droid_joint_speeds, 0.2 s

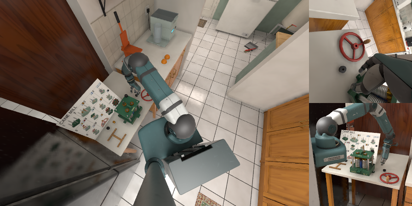R joints -15 67 75 62 134, 545 148 91, -8 43 -90, -57 -76 -31, 24, tips 15 19 125, 15 74 126, 6 43 74. Torso joints 858. Base. Camera -2 151 929, 41 -15 -90, -35 -94 0

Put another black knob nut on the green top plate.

[0.00, 0.70, -1.10, 0.92, 1.18, 0.75, 0.000, 0.000, 0.000, 0.000, 0.000, 0.000, 0.000, 0.000, 0.000, 0.000, 0.000, 0.000, 0.00]
